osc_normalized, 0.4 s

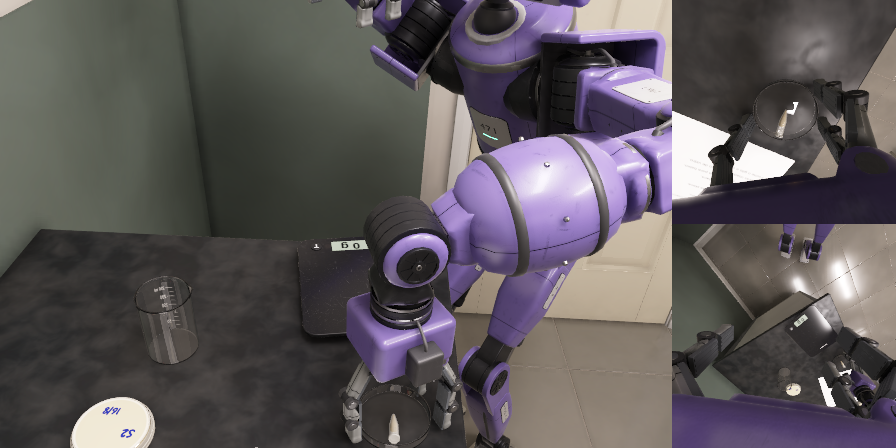R 410 -49 1318, 0 0 -100, 0 100 0, 128. L 652 318 979, 0 0 -100, -96 26 0, 89. Camera 1000 628 1568, -53 -63 -57, -76 65 0

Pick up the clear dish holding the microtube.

[0.000, 0.000, 0.000, 0.000, 0.000, 0.000, -1.00, -0.001, -0.002, 0.004, 0.000, 0.000, 0.000, -0.20]
